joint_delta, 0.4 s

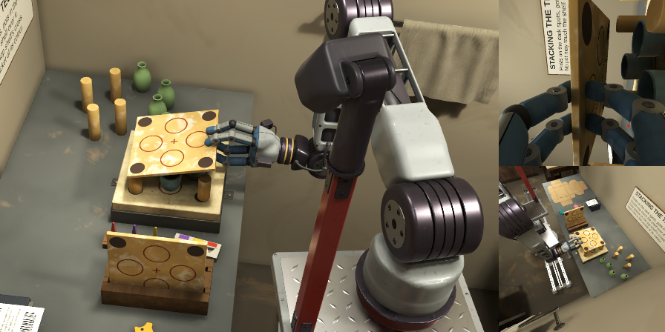R joints -8 70 115 105 95 -6, 676 304 938, 13 99 7, 4 7 -100, 1, tips 19 -8 147, 18 9 145, -18 8 145, -18 -9 147. Torso joints 511. Base. Camera -505 446 2054, 70 -14 -70, -10 -99 9

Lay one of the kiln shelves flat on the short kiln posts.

R503531480510532506499t500529482i500464476m500464476r500540470 B500500500
